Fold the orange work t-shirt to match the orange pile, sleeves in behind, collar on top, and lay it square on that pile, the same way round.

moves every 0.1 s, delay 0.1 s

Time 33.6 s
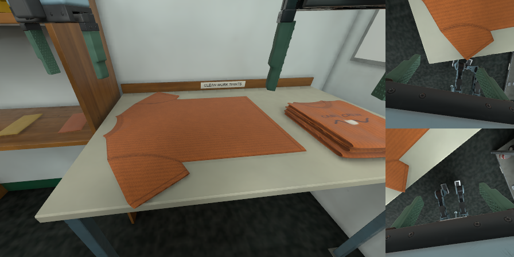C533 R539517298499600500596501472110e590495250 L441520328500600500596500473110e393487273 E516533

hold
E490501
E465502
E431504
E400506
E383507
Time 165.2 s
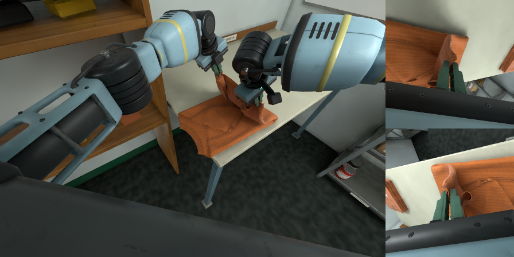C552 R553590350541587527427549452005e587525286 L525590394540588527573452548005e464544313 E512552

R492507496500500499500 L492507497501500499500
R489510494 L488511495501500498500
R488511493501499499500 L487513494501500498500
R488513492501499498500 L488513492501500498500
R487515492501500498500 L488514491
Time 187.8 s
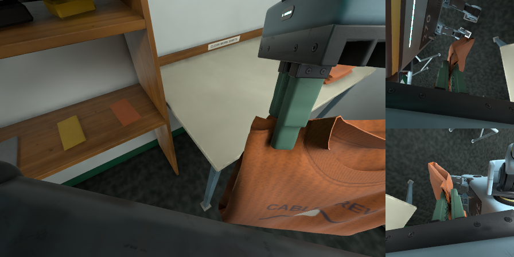C552 R574538272498591460494460409007e628506241 L522538275498591459506541591007e448483292 E512552

B529467526
B529467526
B529468526
B527470525
B523473521
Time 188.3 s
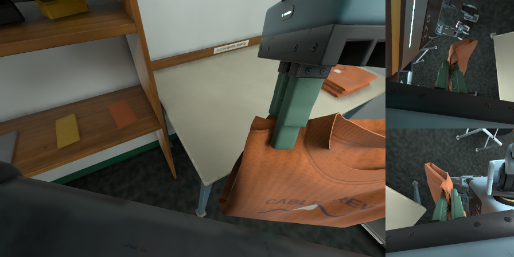C552 R574538272497591459494459409007e626506239 L522538275498591459506541591007e446483291 E512552

B519478517
B514484513
B509491508
hold
B500499500
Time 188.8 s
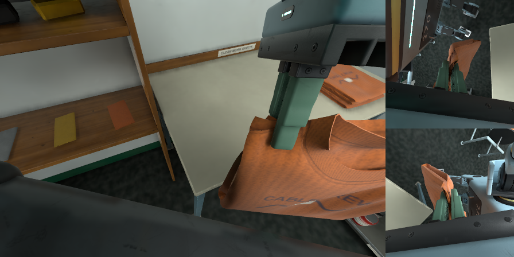C552 R574538272497591459494459409007e626506239 L522538275497591459506541591007e446483291 E512552

B500499501
B501498502
B502497502
B503496502
B504496503
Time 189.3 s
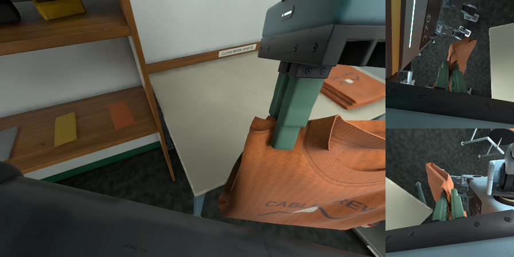C552 R574538272497591459494459409007e626506240 L522538275498591459506541591007e446483291 E512552

B505495504
B505495504
B505494504
B505494505
B505494506
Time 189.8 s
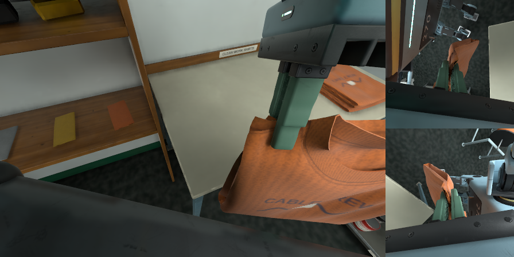C552 R574538271497591459494459409007e626506239 L522538275497591459506541591007e446483291 E512552

B506493506
B506492505
B507492506
B507492506
B507492506
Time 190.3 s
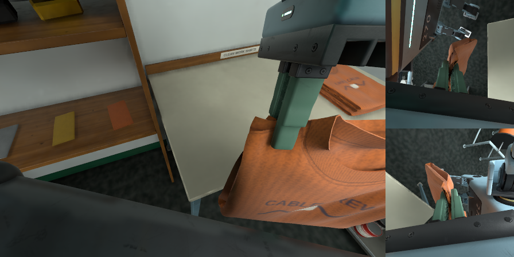C552 R574538272497591459494459409007e626506239 L522538275497591459506541591007e446483291 E512552

L499500500 B507492506
B507492507
B507492507
B507492506
B507492506
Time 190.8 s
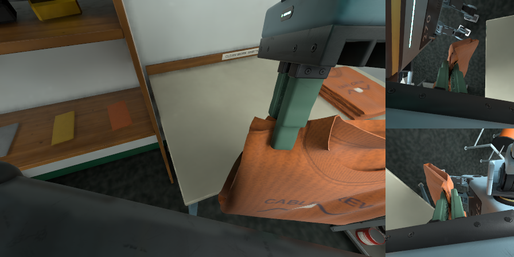C552 R574538272497591459494459409007e626506239 L522538275498591459506541591007e446483291 E512552

B507492506
B506492506
B506493506
B506493506
B505494505
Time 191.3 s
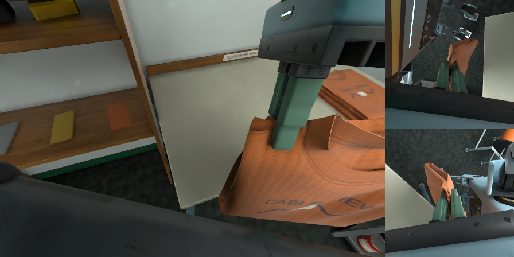C552 R574538272497591459494459409007e626506239 L522538275497591459506541591007e446483291 E512552

B505494504
B505495504
B504495504
B503496503
B503497503
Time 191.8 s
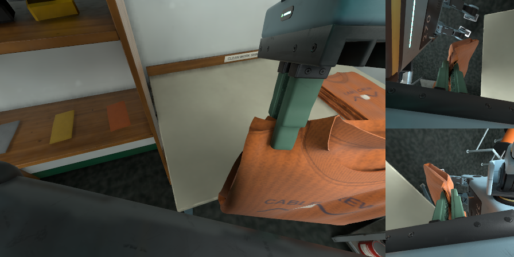C552 R574538272497591459494459409007e626506239 L522538275497591459506541591007e446483291 E512552

B503497502
B502497502
hold
hold
hold
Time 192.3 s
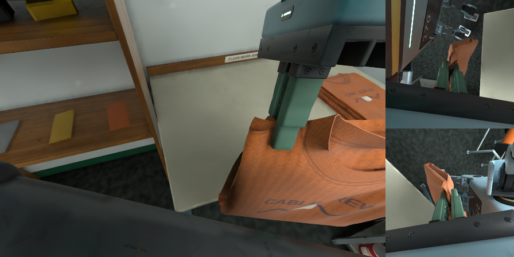C552 R574538271497591459494459409007e626506239 L522538275497591459506541591007e446483291 E512552

hold
hold
hold
hold
hold
